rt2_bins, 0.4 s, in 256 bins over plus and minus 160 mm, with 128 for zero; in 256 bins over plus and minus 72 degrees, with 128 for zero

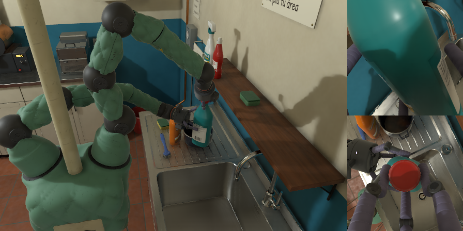R 179 -555 1372, 52 -22 -82, 3 -96 27, 40. L 198 -564 1239, -68 -73 0, -73 68 1, 102. Camera -785 -225 1970, 82 -16 -55, -19 -98 0

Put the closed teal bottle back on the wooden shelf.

0 87 94 152 128 128 122 204 128 128 128 128 128 128 0
